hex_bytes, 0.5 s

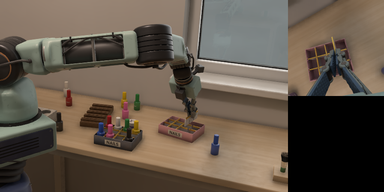R 204 540 1327, 27 86 44, 84 2 -55, 2. Camera 637, 2 34 94, 100 -4 0

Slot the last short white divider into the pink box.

7CF80584E7FB7F07F6FFE
